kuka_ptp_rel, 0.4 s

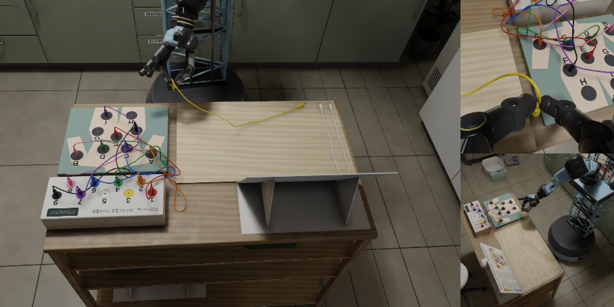R joints -26 52 -42 139 -13 -41 136, 620 -179 979, 60 -32 -74, -43 -90 4, 1, tips 0 -13 176, 30 101 174, 0 11 179, -30 95 176. Torso joints 654. Base. Camera 1691 -246 1970, -58 16 -80, 19 98 6

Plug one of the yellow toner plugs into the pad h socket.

PTP_REL {A1 9.55, A2 3.48, A3 -1.22, A4 -3.77, A5 -4.49, A6 -5.35, A7 0.60}
GRIP(0.2)
